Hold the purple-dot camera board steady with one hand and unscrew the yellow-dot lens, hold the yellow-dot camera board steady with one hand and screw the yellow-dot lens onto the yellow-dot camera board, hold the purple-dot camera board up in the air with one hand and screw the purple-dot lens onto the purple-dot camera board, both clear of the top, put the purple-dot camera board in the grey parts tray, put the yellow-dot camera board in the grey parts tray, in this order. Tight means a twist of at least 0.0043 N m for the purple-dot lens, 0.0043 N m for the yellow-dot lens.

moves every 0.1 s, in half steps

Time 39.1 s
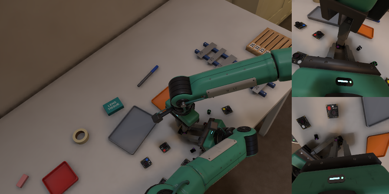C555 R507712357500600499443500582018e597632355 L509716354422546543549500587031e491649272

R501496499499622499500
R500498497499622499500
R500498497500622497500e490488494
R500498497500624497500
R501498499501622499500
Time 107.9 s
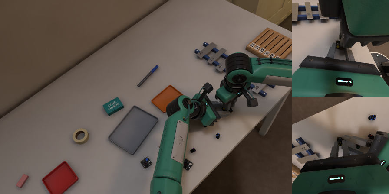C555 R550712374500600500411501454013e641670358 L547716374576559528534499406031e491672267

R500498497501616501500e494516495
R500496497500574500500
R500496497500520500510
R500496497500454500504
R500496497500406500497
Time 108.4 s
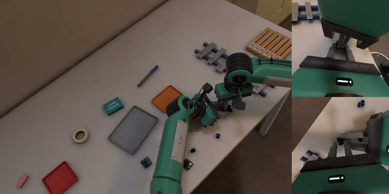C555 R550712374500600501401500483023e641672357 L547716374576559528534499406031e491672266

R500496497500382500500
R500496497500378500500
R500496497499376499497e499478507
R502498494499376499500
R505498494499376499496
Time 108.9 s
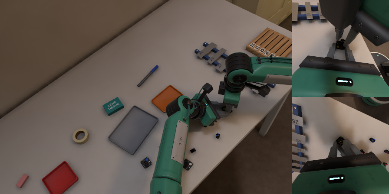C555 R550711375500600501480501402020e641667359 L547716374576559528534499406031e491672266

R503498497499376499500
R500498497500378500500
R500496497500378500500e496484504
R500498497500376500500
R500498497500378500500
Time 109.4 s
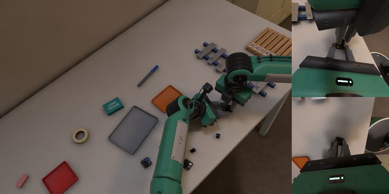C555 R550711374500600500579500439016e642664360 L547716374576559528534500406031e491672267

R500500497500378500500e496484504
R500498497500378500500
R500498497500376500500
R500498497499386499500
R500498497500428500500
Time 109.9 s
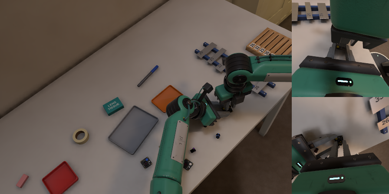C555 R551712374501600501595499532016e642660360 L547716374576559528534499406031e491672267

R500498497500480500497
R500498497500544500496
R499498499500594500500e496506499
R499498499501618501500
R500498497503622500500
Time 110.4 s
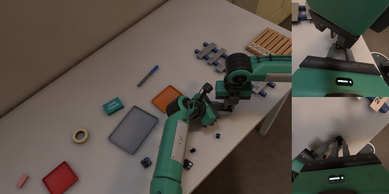C555 R550712374500600500598500478013e642661360 L547716374576559528535500406031e491672267

R500498497503624500500
R501496499500624500500
R500498497500622500500e494512498
R500498497501622499500
R500498497503624500500
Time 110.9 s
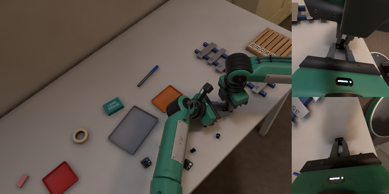C555 R550712374501600500523500403013e642665359 L547716374576559528534500406031e491672267

R500496497503622500500
R501498499500622500500
R500498497500622500500e493514496
R500498497501624499500
R500498497503622500500
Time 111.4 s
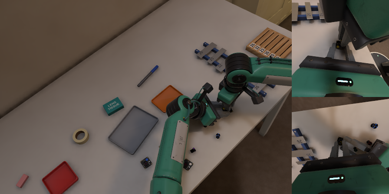C555 R550712374501600501423501436014e641669358 L547716374576559528534500406031e491672267

R500498497501624501500
R500498497501614501500e494516495
R500498497500574500500
hold
R500498497
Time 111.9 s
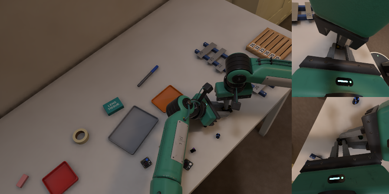C555 R550712374501600500400501497013e640672357 L547716374576559528534499406031e491672267

hold
R500496497500492500504
R500496497500452500500
R500496497500406500500
R500496497500382500500
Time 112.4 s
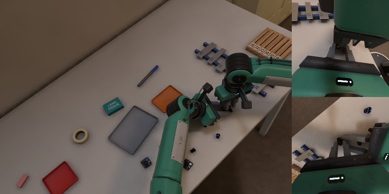C555 R550712374501600500407501463017e641671358 L547716374576559528534499406031e491672267

R500496497500378500500
R500496497499376499500e499476507
R504498496499376499500
R504496496499376499500
R501498496499378499500
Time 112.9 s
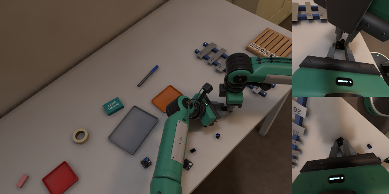C555 R550711374500600501502501400017e642666359 L547716374576559528534499406031e491672266

R500496497499376499500
R500498497499376499500
R500498497500378500500e499484504
R500498497499378501500
R500498497499376501500
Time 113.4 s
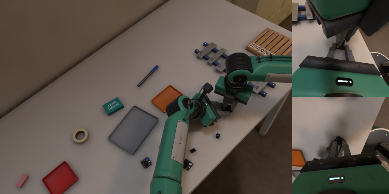C555 R550711374500600501586500448017e642663360 L547716374576559528534499406031e491672267

R500500497500378500500
R500500497500378500500e495488503
R500498497500386500500
R500498497500428500500
R500498497500480500497
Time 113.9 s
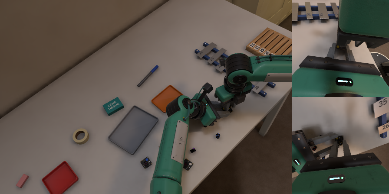C555 R550712374500600501590499543017e642660361 L547716374576559528534500406031e491672267

R500498500500544500496
R500496497500594500500
R500496497501620501497e496508499
R500498497503624500500
R500498497501624499496
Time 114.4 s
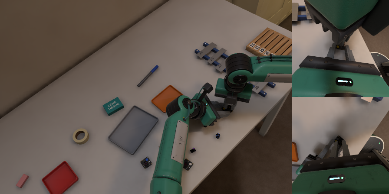C555 R550712374500600501594500467013e642662360 L547716374576559528534500406031e491672267

R500498497500622500509
R500498497500622500500
R500498497500624500500e494510498
R500496497501622499500
R500496497501622499500
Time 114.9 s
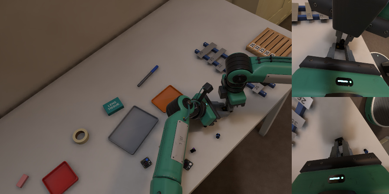C555 R550712374501600500501500400013e642665359 L547716374576559528534500406031e491672267

R500498497503622500500
R500498497501622501500
R500498497501624501500
R500498497500624500500e493514496
R499498499500622500500
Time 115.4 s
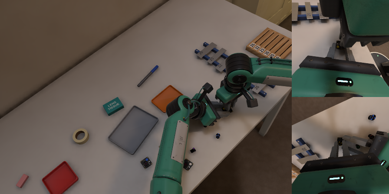C555 R550712374501600500411501455014e641670358 L547716374576559528534500406031e491672267

R499498499501612501500
R500498497503574500500
R500496497500520500510
R500496497500456500504
R501496499500406500497
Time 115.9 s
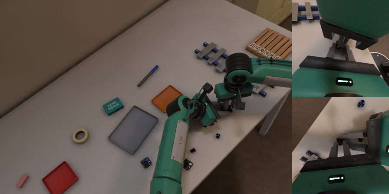C555 R550712374501600501404501474017e640672357 L547716374576559528534499406031e491672267

R500496497500382500500
R500496497500378500500e499478507
R500498497499376499497
R502498494499376499500
R502498494499378499500
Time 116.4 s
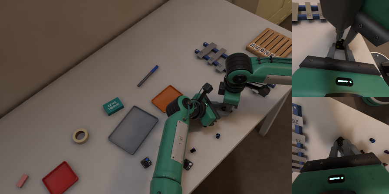C555 R550712375500600501470501405018e641667359 L547716374576559528534499406031e491672266

R501496496499378499500
R500498497499376499500e496484504
R499496499499376501500
R501498499500378500500
R500498497500378500500e499484504
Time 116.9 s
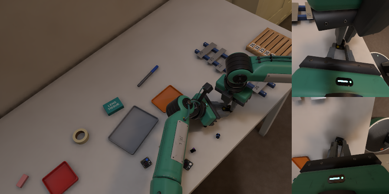C555 R551712374501600501579500439018e642664360 L547716374576559528534499406031e491672267

R500500497500378500500
R500498497500376500500
R500498497500376500500
R500498497499386499500
R500498497499426499500
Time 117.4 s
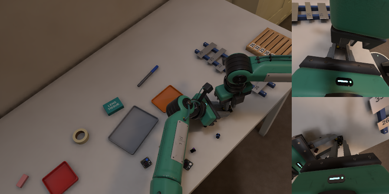C555 R550712374501600501592499539018e642660360 L547716374576559528534500406031e491672267

R500498497500480500497
R500498497501544501496e500498500
R500498497501594501500
R500498497501620501497
R500498497500622500500
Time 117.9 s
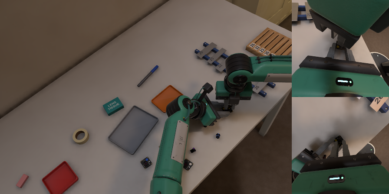C555 R550712374500600501598500478013e642661360 L547716374576559528534500406031e491672267

R499498499500624500496
R499498499501622499509
R500498497501622499500e494510498
R500498497501624501500
R501496499501624501500
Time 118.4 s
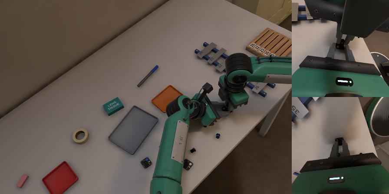C555 R550712374500600501523501403013e642665359 L547716374576559528534500406031e491672267

R501498499501622499500
R500498497501622499500
R497498497501622501500e493514496
R500498497501624501500
R501498499501624501500
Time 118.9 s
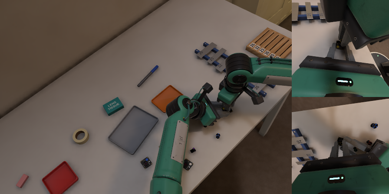C555 R550712374500600501431501428013e641669358 L547716374576559528535500406031e491672266

R500498497500622500500
R499498499500612500500
R499498499501574499500e491508498
hold
hold
